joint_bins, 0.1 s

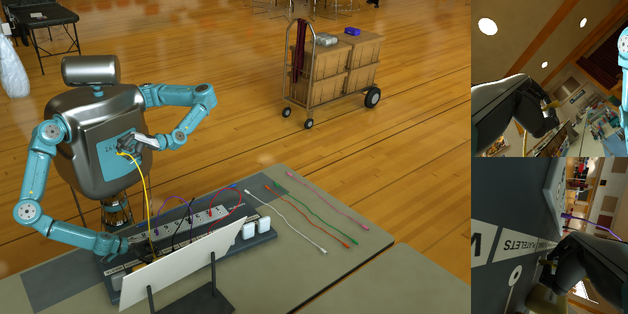R joints 35 44 -66 86 124 -21 -149, 484 -137 48, 76 29 -58, -34 94 1, 1, tips 18 34 106, 18 56 109, 6 45 63. L joints 105 19 -106 98 54 34 44, 375 -156 489, -15 -89 -44, 8 43 -90, 1, tips 18 -35 106, 19 -56 107, 6 -46 62. Torso joints 391. Base. Camera 1466 -822 1244, -55 65 -53, 76 65 0

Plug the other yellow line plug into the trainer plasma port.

127 128 129 127 128 127 127 0 128 128 128 128 128 128 128 128 128 128 128 128 128 128 128 128 0 128 128 128 128 128 128 128 128 128 128 128 128 128
